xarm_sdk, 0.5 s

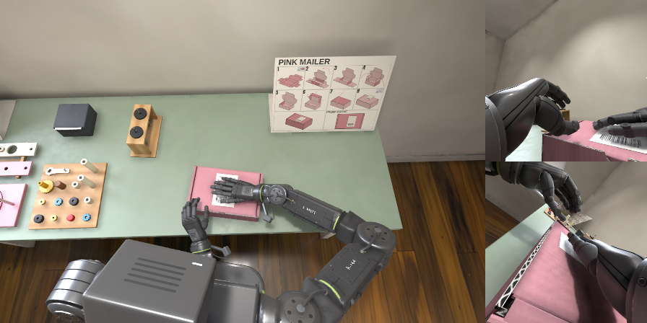R 404 -29 41, 3 38 -93, 8 92 38, 25, tips 46 87 62, 23 120 81, 4 129 85, -15 122 82, -34 103 72. L 345 64 121, 95 1 -33, -26 -59 -77, 34, tips 13 -16 104, 17 -63 105, 4 -63 105, -10 -63 102, -23 -65 92. Base. Camera 130 -103 1042, 39 6 -92, 14 -99 0
right.set_servo_cartesian([403.9, -28.9, 40.6, 157.8, -0.1, 174.8])
right.set_gripper_position(263)
right.move_thumb(46.5, 87.1, 62.4)
right.move_index(22.6, 120.0, 81.2)
right.move_middle(3.8, 129.2, 85.4)
right.move_ring(-14.7, 121.8, 82.1)
right.move_little(-33.9, 103.1, 71.7)
left.set_servo_cartesian([345.0, 64.0, 121.2, -113.1, -33.6, -76.1])
left.set_gripper_position(363)
left.move_thumb(12.6, -15.7, 104.5)
left.move_index(17.5, -62.8, 105.5)
left.move_middle(3.6, -62.6, 105.0)
left.move_ring(-10.4, -62.9, 102.1)
left.move_little(-23.0, -64.8, 91.8)
base.move(0.0, 0.0, 0.0)

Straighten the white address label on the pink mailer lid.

right.set_servo_cartesian([395.5, -60.6, 36.7, 157.7, -0.2, 170.9])
right.set_gripper_position(259)
right.move_thumb(47.1, 87.3, 63.3)
right.move_index(22.4, 119.7, 81.6)
right.move_middle(3.8, 128.8, 85.4)
right.move_ring(-14.7, 121.7, 82.3)
right.move_little(-33.8, 102.5, 71.7)
left.set_servo_cartesian([346.4, 144.0, 177.7, -121.4, -31.5, -71.7])
left.set_gripper_position(632)
left.move_thumb(12.6, -3.3, 104.5)
left.move_index(17.5, -75.5, 105.5)
left.move_middle(3.6, -75.9, 105.0)
left.move_ring(-10.4, -76.2, 102.2)
left.move_little(-23.1, -76.4, 90.9)
base.move(-0.2, -0.1, 0.0)
